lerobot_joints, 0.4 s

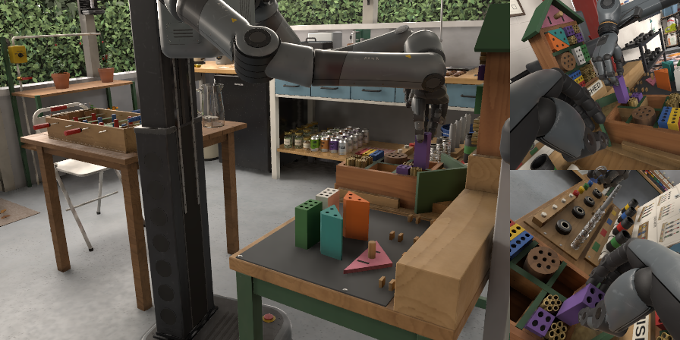R joints 48 29 -37 55 -98 68 117, 626 -53 175, -1 -1 -100, 22 98 -1, 25, tips 17 25 124, 25 67 125, 6 67 125, -13 41 61. L joints 18 33 0 89 93 -79 -44, 570 204 210, -7 -53 -85, -52 74 -42, 10, tips 17 -34 123, 25 -60 124, 6 -60 125, -14 -60 121. Torso joints 784. Base. Camera 702 -1224 441, -38 88 -29, 92 39 -3
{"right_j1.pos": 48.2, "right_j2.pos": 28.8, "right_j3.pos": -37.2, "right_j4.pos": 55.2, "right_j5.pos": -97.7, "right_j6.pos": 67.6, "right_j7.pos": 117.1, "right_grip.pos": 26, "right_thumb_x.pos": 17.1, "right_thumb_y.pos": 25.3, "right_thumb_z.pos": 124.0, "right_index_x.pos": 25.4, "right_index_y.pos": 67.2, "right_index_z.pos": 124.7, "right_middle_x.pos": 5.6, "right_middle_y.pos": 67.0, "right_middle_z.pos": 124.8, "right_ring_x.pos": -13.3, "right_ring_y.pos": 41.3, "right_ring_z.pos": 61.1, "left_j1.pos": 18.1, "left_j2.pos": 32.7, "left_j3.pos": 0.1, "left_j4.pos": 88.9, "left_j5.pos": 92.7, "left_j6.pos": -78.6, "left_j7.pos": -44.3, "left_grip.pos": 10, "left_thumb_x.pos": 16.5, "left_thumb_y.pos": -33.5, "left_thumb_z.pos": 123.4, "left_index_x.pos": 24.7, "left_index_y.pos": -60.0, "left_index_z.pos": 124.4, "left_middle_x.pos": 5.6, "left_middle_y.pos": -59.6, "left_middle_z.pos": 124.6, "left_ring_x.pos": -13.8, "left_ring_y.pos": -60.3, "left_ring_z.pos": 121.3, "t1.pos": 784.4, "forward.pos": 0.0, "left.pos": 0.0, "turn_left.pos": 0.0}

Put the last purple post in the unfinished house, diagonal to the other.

{"right_j1.pos": 47.5, "right_j2.pos": 28.1, "right_j3.pos": -37.6, "right_j4.pos": 54.3, "right_j5.pos": -97.8, "right_j6.pos": 66.4, "right_j7.pos": 116.0, "right_grip.pos": 11, "right_thumb_x.pos": 16.9, "right_thumb_y.pos": 29.9, "right_thumb_z.pos": 123.3, "right_index_x.pos": 25.4, "right_index_y.pos": 65.9, "right_index_z.pos": 124.1, "right_middle_x.pos": 5.6, "right_middle_y.pos": 64.8, "right_middle_z.pos": 124.0, "right_ring_x.pos": -13.2, "right_ring_y.pos": 41.3, "right_ring_z.pos": 61.0, "left_j1.pos": 18.1, "left_j2.pos": 32.7, "left_j3.pos": 0.1, "left_j4.pos": 88.9, "left_j5.pos": 92.7, "left_j6.pos": -78.6, "left_j7.pos": -44.4, "left_grip.pos": 10, "left_thumb_x.pos": 16.4, "left_thumb_y.pos": -33.6, "left_thumb_z.pos": 123.8, "left_index_x.pos": 24.5, "left_index_y.pos": -59.6, "left_index_z.pos": 125.3, "left_middle_x.pos": 5.6, "left_middle_y.pos": -60.4, "left_middle_z.pos": 125.0, "left_ring_x.pos": -14.2, "left_ring_y.pos": -60.2, "left_ring_z.pos": 121.3, "t1.pos": 784.4, "forward.pos": 0.0, "left.pos": 0.0, "turn_left.pos": 0.0}
